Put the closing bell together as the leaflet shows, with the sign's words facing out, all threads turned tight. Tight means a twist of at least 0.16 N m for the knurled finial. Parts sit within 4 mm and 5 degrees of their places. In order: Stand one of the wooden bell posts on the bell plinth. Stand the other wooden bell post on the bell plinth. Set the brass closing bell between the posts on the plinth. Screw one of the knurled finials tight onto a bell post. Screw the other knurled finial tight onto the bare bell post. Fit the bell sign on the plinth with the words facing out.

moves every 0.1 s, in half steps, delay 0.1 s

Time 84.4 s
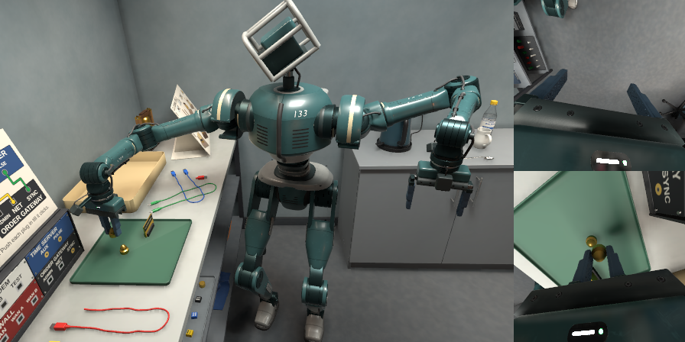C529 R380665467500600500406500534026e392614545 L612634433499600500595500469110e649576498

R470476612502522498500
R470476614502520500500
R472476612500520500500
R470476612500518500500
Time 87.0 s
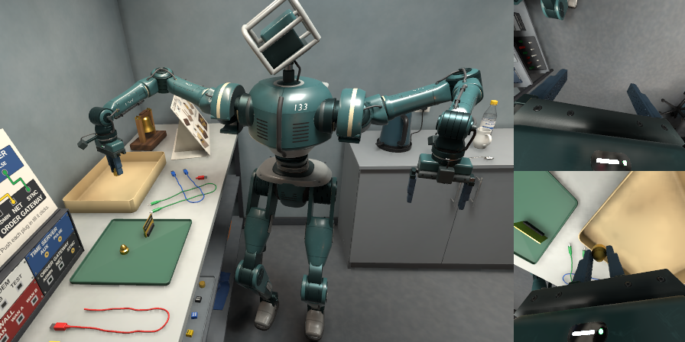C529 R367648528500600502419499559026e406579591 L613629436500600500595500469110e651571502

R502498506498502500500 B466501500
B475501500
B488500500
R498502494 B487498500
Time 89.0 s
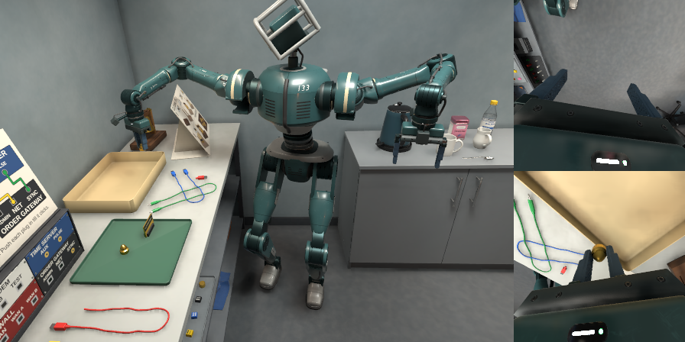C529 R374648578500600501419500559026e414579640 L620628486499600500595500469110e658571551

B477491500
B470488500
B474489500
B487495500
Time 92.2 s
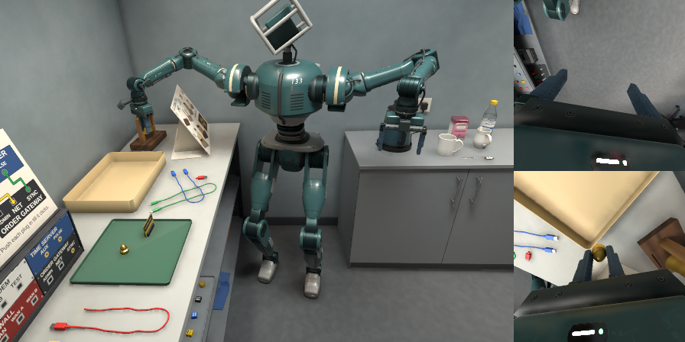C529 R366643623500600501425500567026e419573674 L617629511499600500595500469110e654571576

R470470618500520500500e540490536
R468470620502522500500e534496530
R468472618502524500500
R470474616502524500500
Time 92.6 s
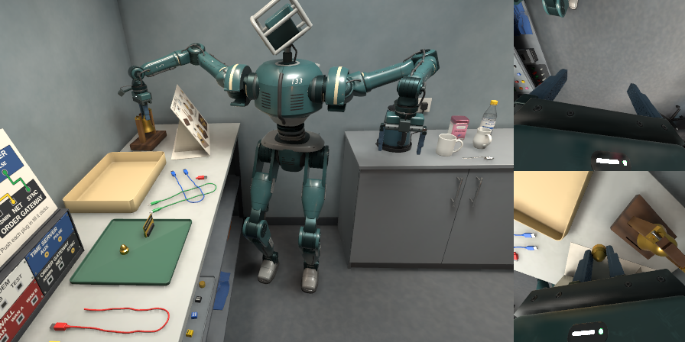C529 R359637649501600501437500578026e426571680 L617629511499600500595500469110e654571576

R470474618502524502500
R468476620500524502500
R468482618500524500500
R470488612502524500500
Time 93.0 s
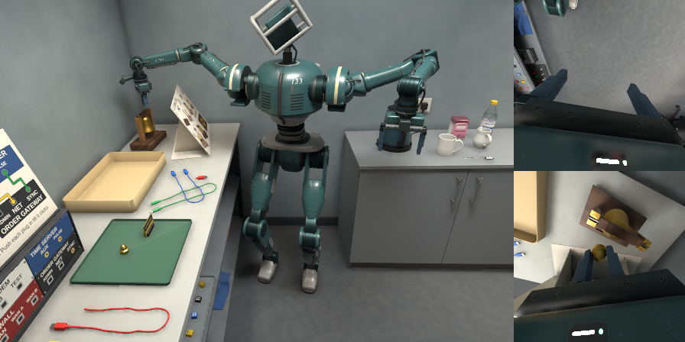C529 R353632676501600501453500588026e427572681 L617629511499600500595501469110e654571576

R474498596502520500500
R480508574502514502500
R486516546502508502500
R492518522
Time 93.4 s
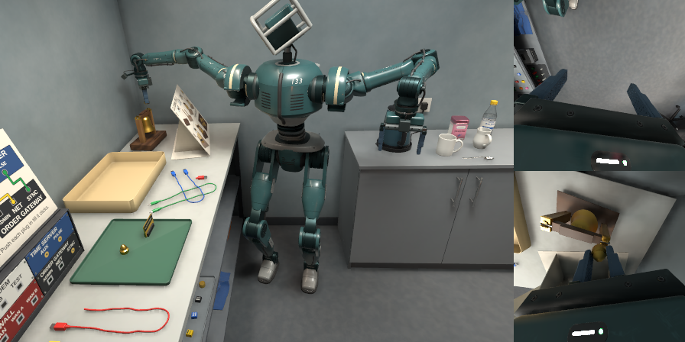C529 R348633693500600501464499593026e422576679 L617629511499600500595500469110e654571576

R496512508
R498504502
hold
hold
hold
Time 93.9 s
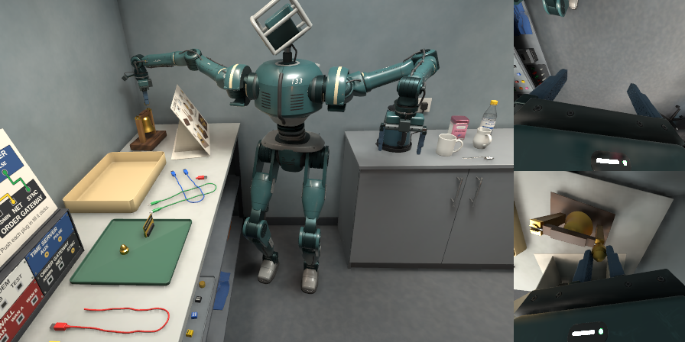C529 R348634694500600502464499593026e422577678 L617629511499600500595500469110e654571576

R502502500500500500504
R504504498502500500500
R504506498
R502508500
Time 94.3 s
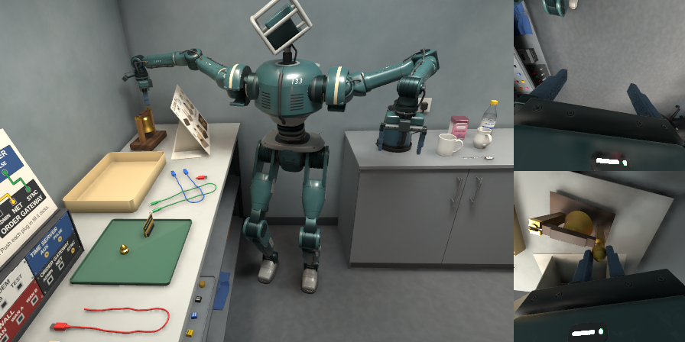C529 R349635693500600503464498593026e423577679 L617629511499600500595500469110e654571576

R500510500
R498510500
R500510500
R500508500
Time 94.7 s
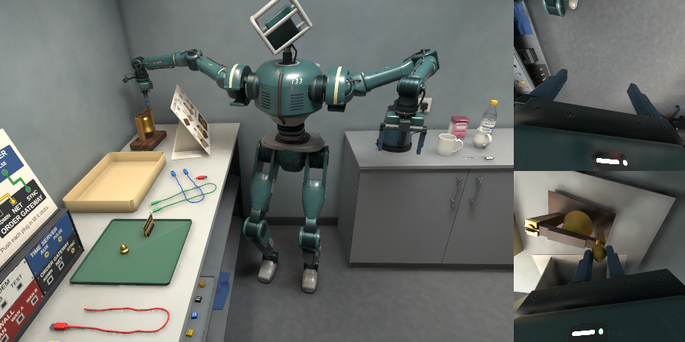C529 R348638693500600503464498593026e422578679 L617629511499600500595500469110e654571576

R500506500
R500506500
R500506500
R500504500
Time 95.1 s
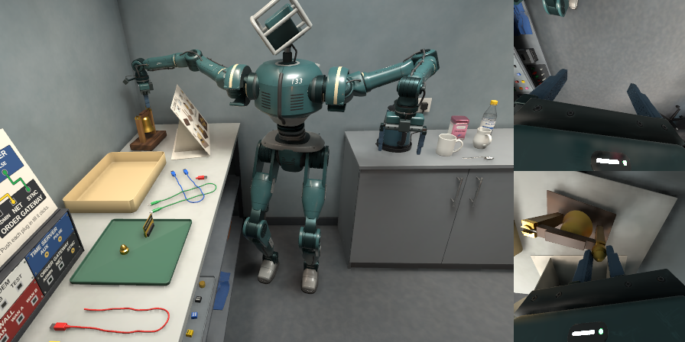C529 R348639693500600502464498593026e422578679 L617629511499600500595500469110e654571576

R500500500
hold
hold
hold
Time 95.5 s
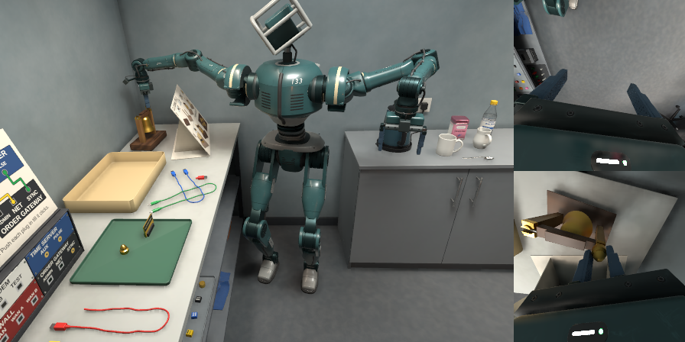C529 R348639693500600502464498593026e422578679 L617629511499600500595500469110e654571576

hold
hold
hold
R500500500500518500500
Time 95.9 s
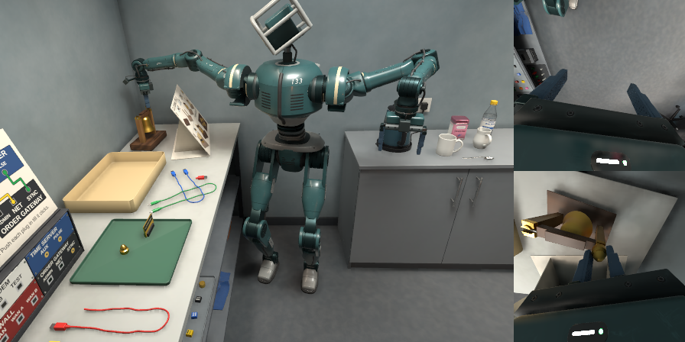C529 R348639693500600502464498593026e422578679 L617629511499600500595500469110e654571576

R500500500500556502500
R500502500500584502500
R500502500500594500500
R500502500500594500500
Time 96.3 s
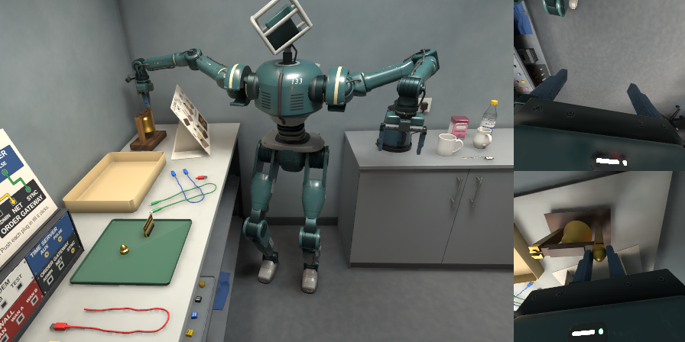C529 R349639693500600502518498598026e422577679 L617629511499600500595500469110e654571576

R500504498500592500500
R500502498500594500500
R498502498500596500500
R498504500500594502500
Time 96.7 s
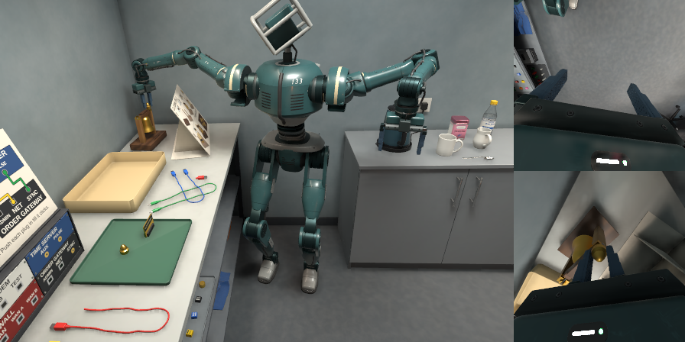C529 R349639693500600503578498563026e421574677 L617629511499600500595500469110e654571576

R498504500500594502500
R498502498498592502500
R498502498498594502500
R498502500498594502500
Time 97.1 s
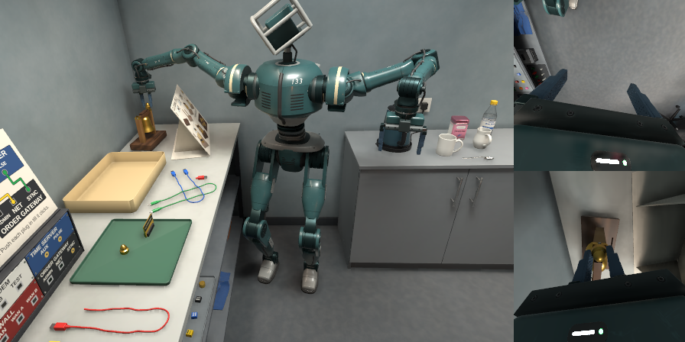C529 R349639693500600503600500497026e421571675 L617629511499600500595500469110e654571576

R498502500498594502500
R496502500500592502500
R496502500500594502500
R498502500500594502500
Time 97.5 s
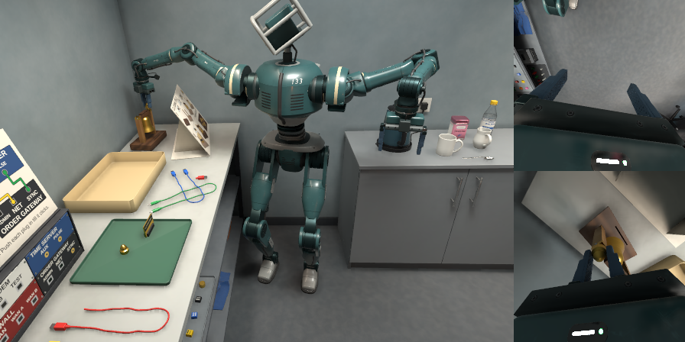C529 R348639693500600503573502432026e419569672 L617629511499600500595500469110e654571576

R498502500500568502500
R498502500500530500500
hold
hold
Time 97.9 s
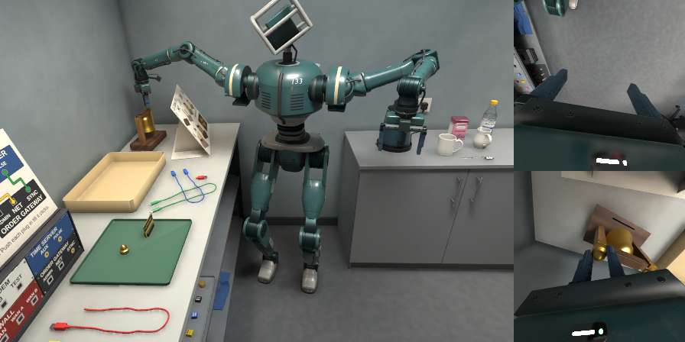C529 R348639693500600503548502413026e418568670 L617629511499600500595500469110e654571576

R500502500500500502510
R500504502500500502509
R500502504500492500500
R500500502500456500500
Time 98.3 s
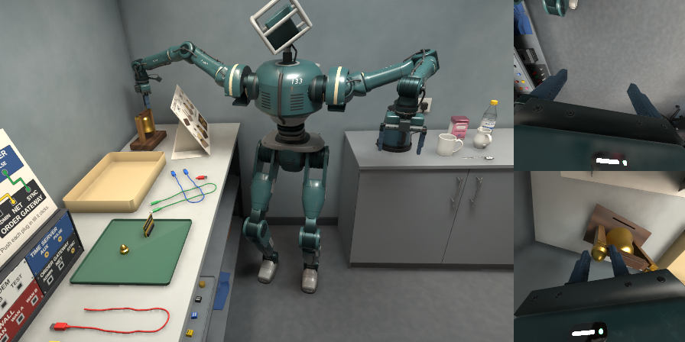C529 R348640693500600503550502414035e419568671 L617629511499600500595500469110e654571576

R500500500502418500500
R500500500502402500500
R500500500502400498500
R500500502502400498500e506516514
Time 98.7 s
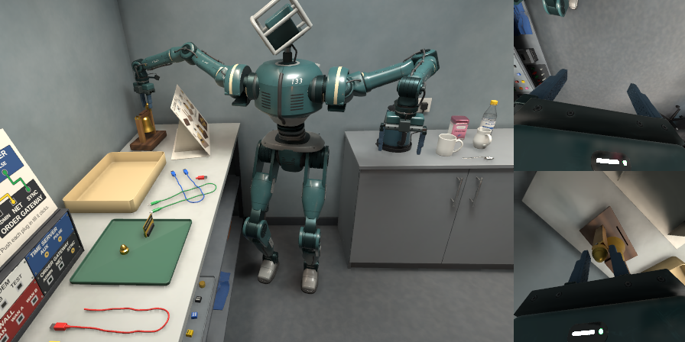C529 R348640694499600503594501465035e420570673 L617629511499600500595500469110e654571576

R500500500500398498500
R500500500500398500500
R500500500502400500500
R502500500502398500500
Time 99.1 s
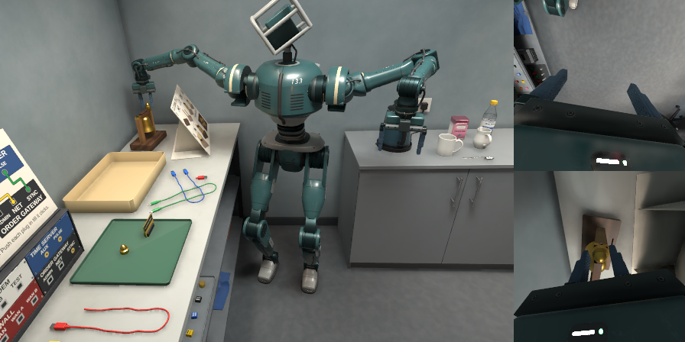C529 R348640693499600502592500539035e421573676 L617629511499600500595500469110e654571576

R502500502502398500500
R500500502502400500500
R500500500502398498500
R500500498502398498500
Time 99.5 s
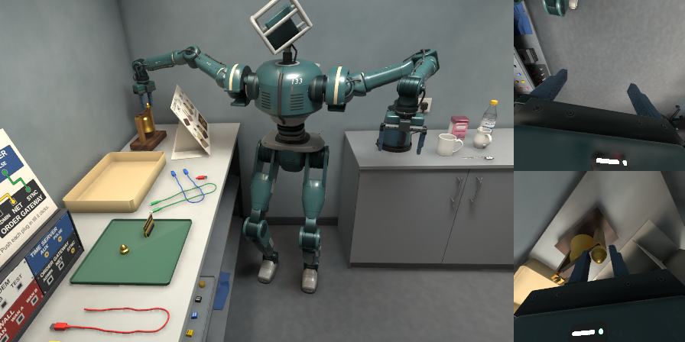C529 R348640694500600503538498592035e422575677 L617629511499600500595500469110e654571576

R500502500500398500500
R500500500500400500500e504516510
R500500500502400498500
R500500500502398498500
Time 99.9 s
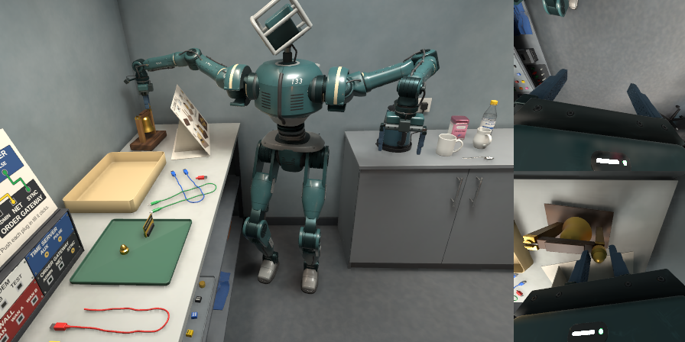C529 R348640694500600503463497593035e422577679 L617629511499600500595500469110e654571576

R500500500500398500500
R500500500500398500500
R500500500502400500500
R500502500502400500500
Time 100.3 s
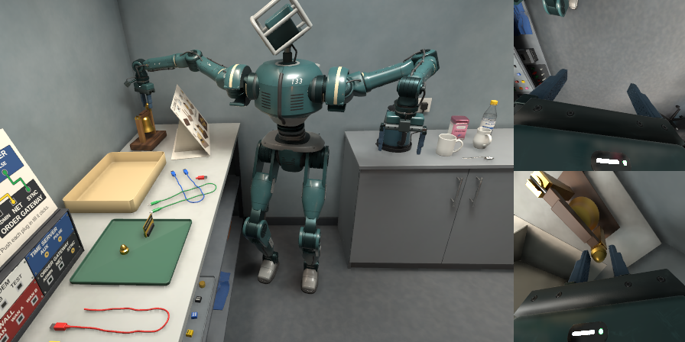C529 R348640693499600502409498541035e422579680 L617629511499600500595500469110e654571576

R500502500502400498500
R500500500502398498500
R500500500500398498500
R502500500500400500500
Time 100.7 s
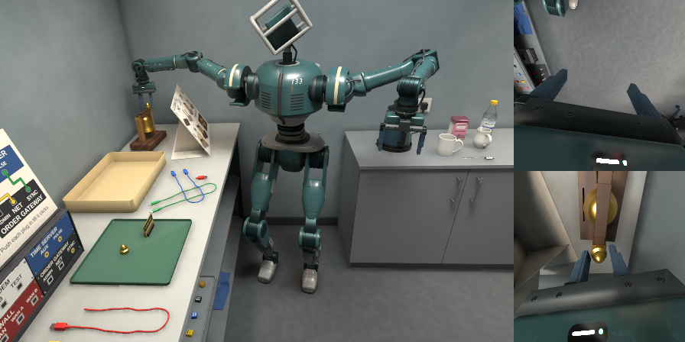C529 R348640694500600503406501466035e422581680 L617629511499600500595500469110e654571576

R500500500500406500486e502514506
R500500500500440500500
R500500500500486500500
R500500500500540500500
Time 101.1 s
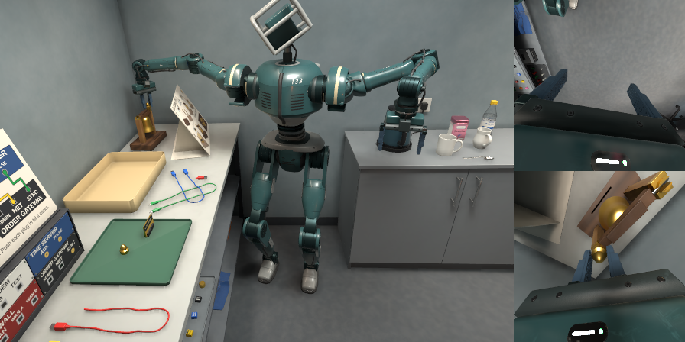C529 R348640693499600502429501429027e423582681 L617629511499600500595500469110e654571576

R500500500500582500500
R500500500500600500493
R500500500500600500504
R500500500498600500500
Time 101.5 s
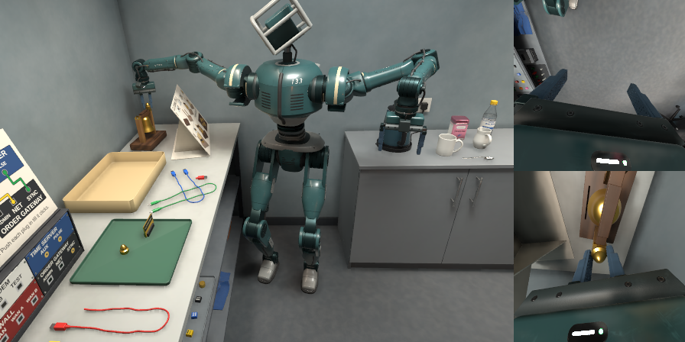C529 R348640693500600503401500490026e423580680 L617629511499600500595500469110e654571576

R500500500498602502500
R500500500500604502500e502494500
R498500500500600502500
R498500500498600502500
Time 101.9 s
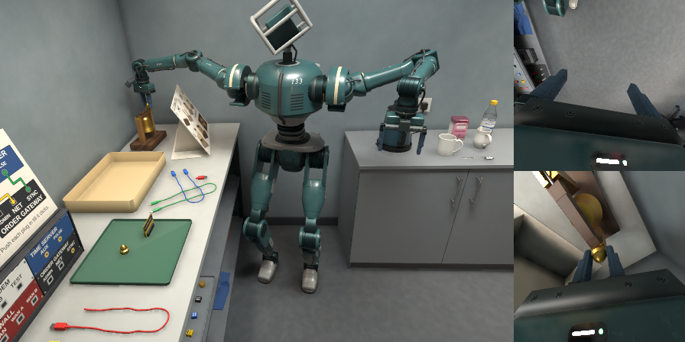C529 R348640693500600503421498562026e422579679 L617629511499600500595500469110e654571576

R498500500498602502500
R500500502500602502500
R500500500500600500500
R498498500500602500500e498494494
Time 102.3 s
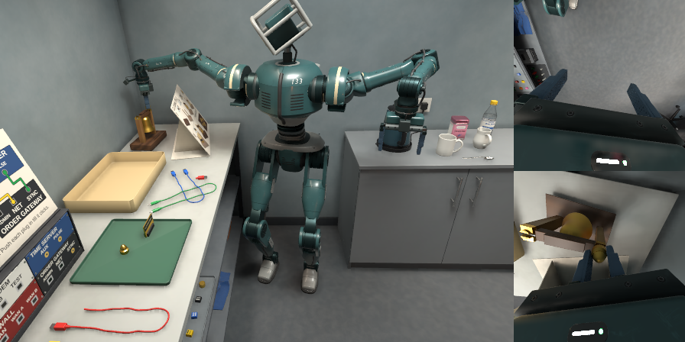C529 R348640693500600502487498599026e422576678 L617629511499600500595500469110e654571576

R498498500500600502500
R500498500498602502500
R500498500498602502500
R500498500498602502500
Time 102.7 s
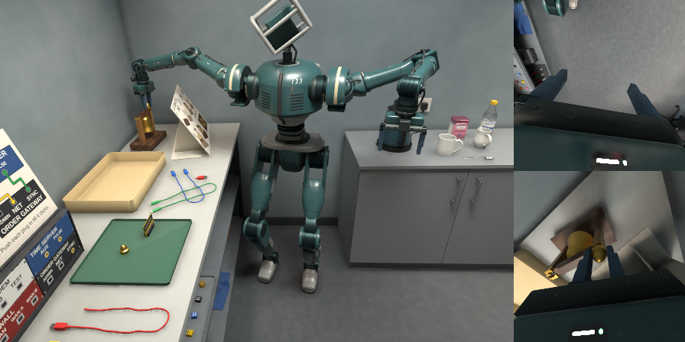C529 R348640694500600503559498581027e421574677 L617629511499600500595500469110e654571576

R500498500498602502500
R500498500498600502500
R498498500498602502500e496494494
R498498500498600502500
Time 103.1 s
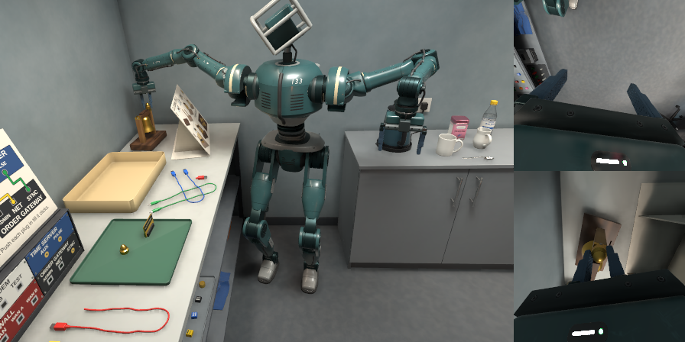C529 R348640694500600503599500516027e421572675 L617629511499600500595500469110e654571576

R498498500498600502500
R498498500498600502500
R498498500500602502500
R500498500500602502500
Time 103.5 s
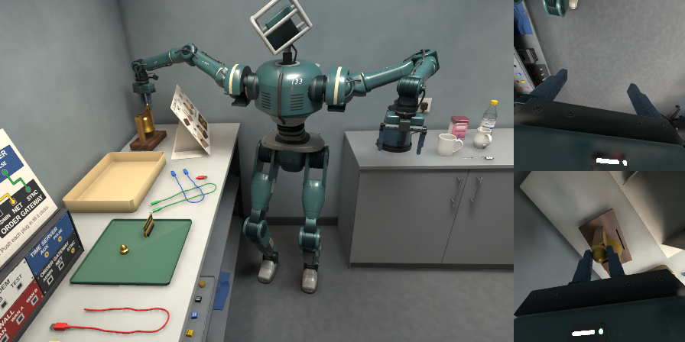C529 R348640693500600502582501443027e419570672 L617629511499600500595500469110e654571576

R500498500500594502500
R500498500500558502500
R500498500500522500500e502502504
hold
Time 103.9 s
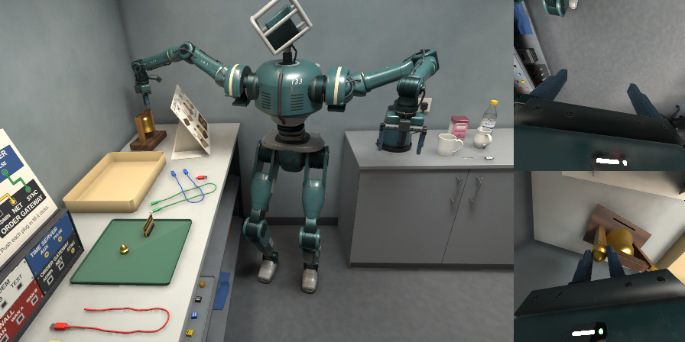C529 R348640693500600503549502413026e419569671 L617629511499600500595500469110e654571576

hold
R500498500
R500498500500500500510
R500498500500500502509
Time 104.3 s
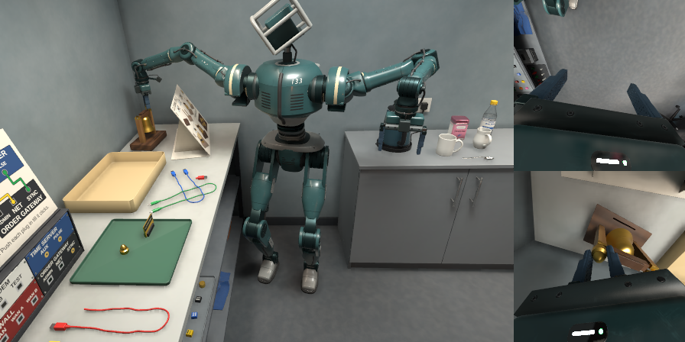C529 R348640693500600503549502413028e419569672 L617629511500600500595500469110e654571576

R500498500500486500500
R500500500500448498500
R500502500500414500500
R500500500502400500500
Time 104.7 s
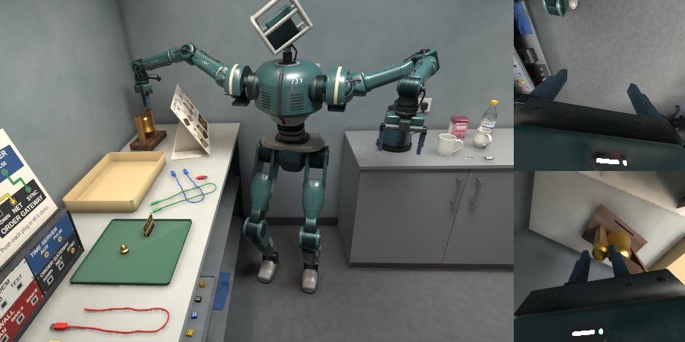C529 R348640694499600502577502436035e419570673 L617629511500600500595500469110e654571576

R502500500502400500500
R502500500502400498500
R500500500502398498500
R500500500502398500500
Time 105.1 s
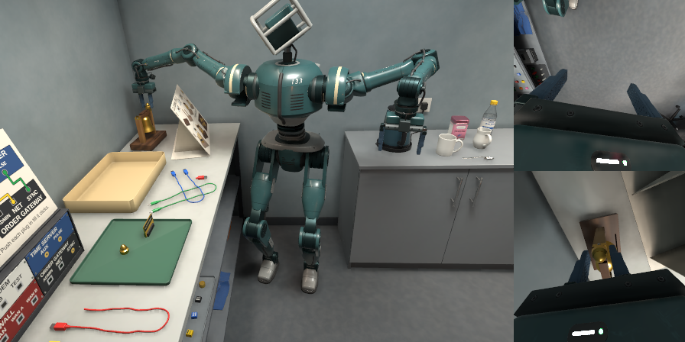C529 R348640694500600502600500506035e420572675 L617629511499600500595500469110e654571576

R500500500502398500500
R500500500502400500500
R500502500502398498500
R500500502502398498500e504518510
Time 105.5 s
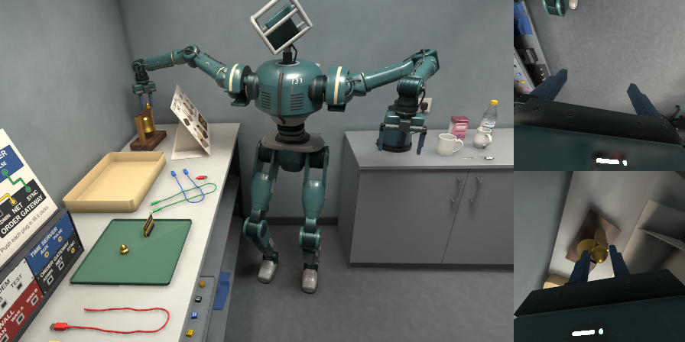C529 R348640694500600503567498574035e421574677 L617629511499600500595500469110e654571576

R500500500500400500500
R502500500500400500500
R500500500502398498500
R500500500502398498500
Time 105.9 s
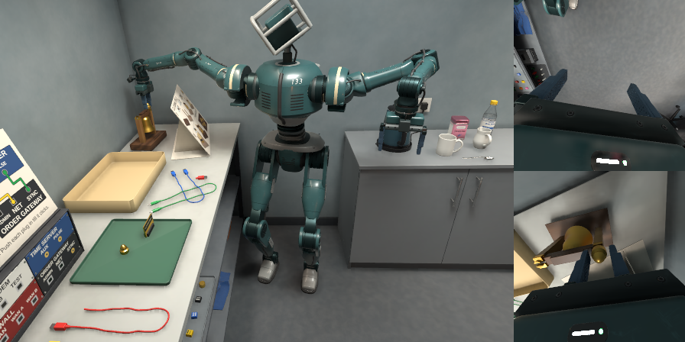C529 R348640694500600503496497600035e422577678 L617629511499600500595500469110e654571576

R500502500500400500500
R500500502500400500500
R500500500502400498500
R500500498502398498500
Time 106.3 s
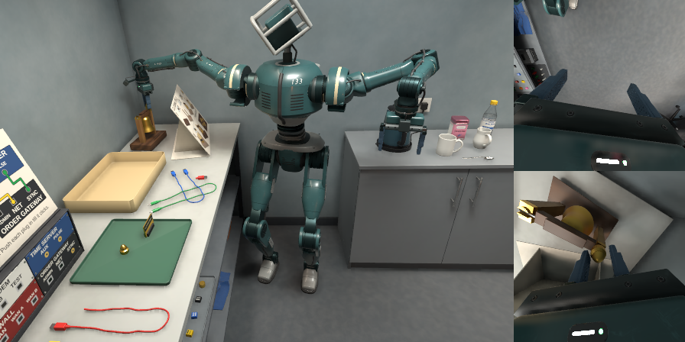C529 R348640694500600503428498569035e422579679 L617629511499600500595500469110e654571576

R500500500500398500500
R500500500500398500500
R500500500502400500500
R500500500502400500500e502516508
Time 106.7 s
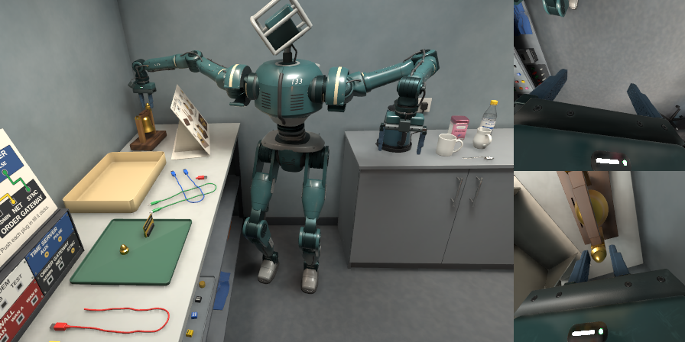C529 R348640693499600503400499500035e423580680 L617629511499600500595500469110e654571576

R502500500500398498500
R500502500500400498500
R500502500502412500486
R500500500502450500500
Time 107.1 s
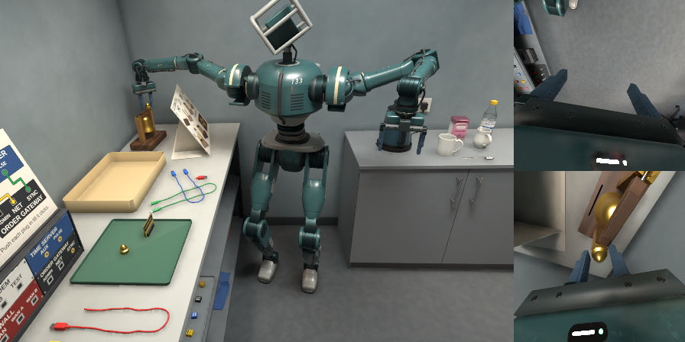C529 R348640693499600502426501433032e423583681 L617629511499600500595500469110e654571576

R500498500500496500500
R500500500500550500500
R500500500500586500500
R500500500498600500493
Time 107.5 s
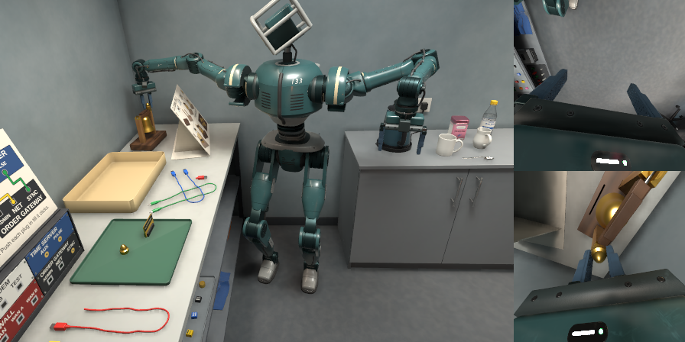C529 R348640693500600503410501456026e423582681 L617629511499600500595500469110e654571576

R500500500498602502504
R500498500498600502500
R498498500498602502500
R498498500500602502500e502498500
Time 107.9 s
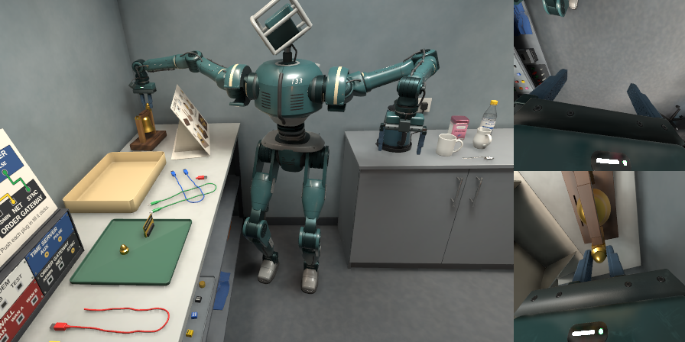C529 R348640693500600502405500531026e422580680 L617629511499600500595500469110e654571576

R498498500500602502500
R500498500500600502500
R500498502500600502500
R500498502500600502500
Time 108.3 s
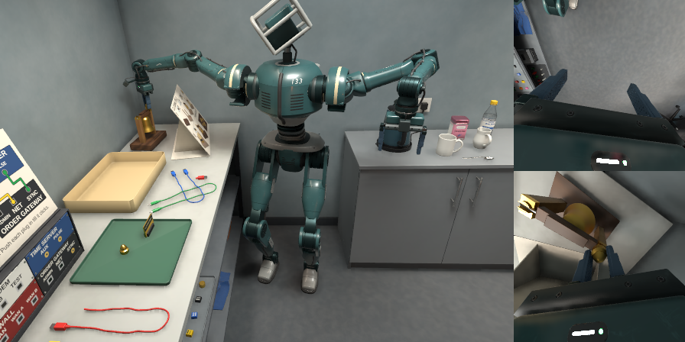C529 R348640693500600502454498589026e422578679 L617629511499600500595500469110e654571576

R498498500500602502500
R498498500500602502500
R500498500500600502500
R500498500500600502500
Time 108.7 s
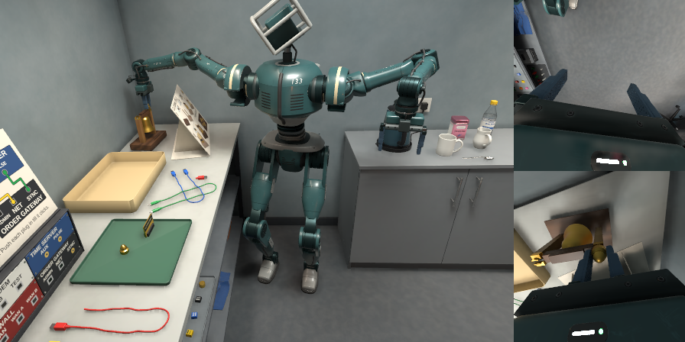C529 R348640693500600503528498596026e422576678 L617629511499600500595500469110e654571576

R500498500498602500500e498494494
R500498500498602500500
R500498500498600502500
R500498500498602502500
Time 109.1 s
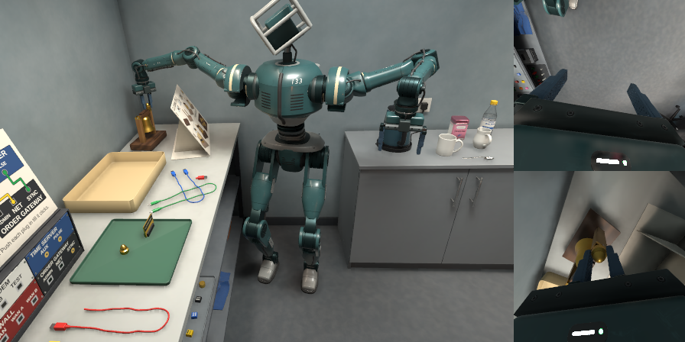C529 R348640694500600503587498549026e421574676 L617629511500600500595500469110e654571576

R498498500498602502500
R498498498498600502500
R498498498500600502500e502490494
R498498500500600502500
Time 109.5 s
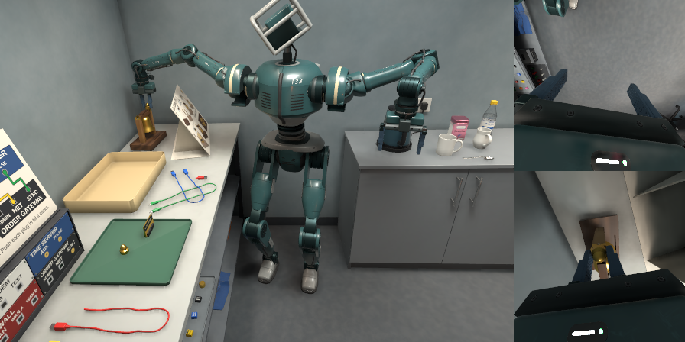C529 R348641693500600503597500475026e420571674 L617629511499600500595500469110e654571576

R498498502498600504500
R498496502500602504500
R500496500500590502500
R500498500500550502500
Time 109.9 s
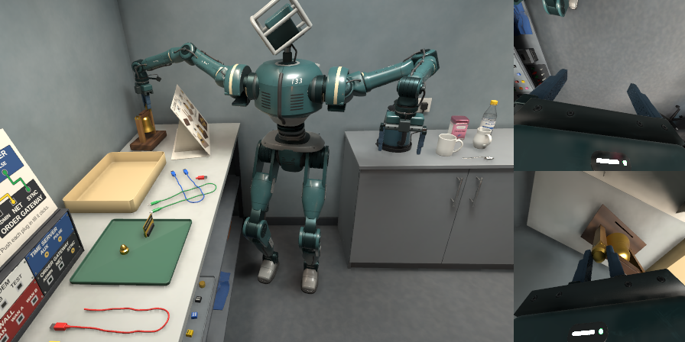C529 R348641693500600502555502416026e419569672 L617629511500600500595500469110e654571576

hold
hold
R500496500500500500500
hold
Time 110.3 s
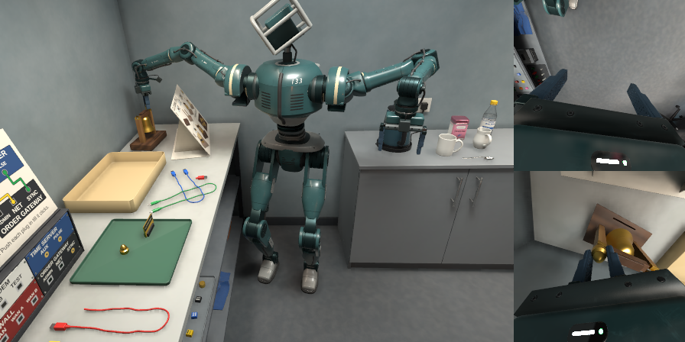C529 R348641693500600502549502413026e419569671 L617629511500600500595500469110e654571576

hold
hold
R500498500500500500510
R500498500500500500509
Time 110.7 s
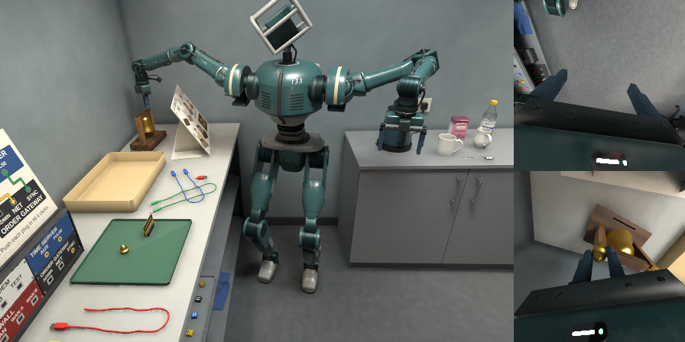C529 R348640694499600502549502413032e419569671 L617629511499600500595500469110e654571576

hold
R500500500
R500500500500476500500
R500500500502436500500
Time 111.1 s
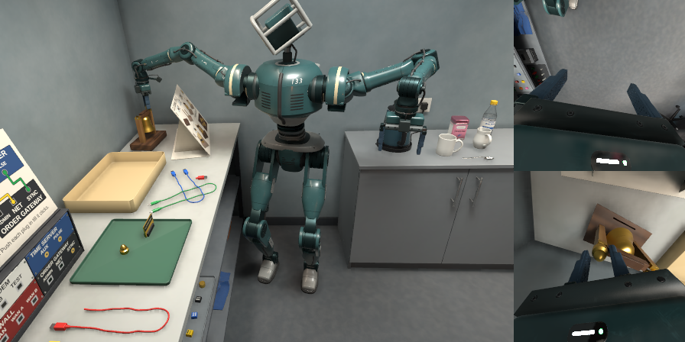C529 R348640694500600502555502417035e419569672 L617629511499600500595500469110e654571576

R502500500502408500500
R502500500502400498500
R500500500502400498500e506516514
R500502500502398498500
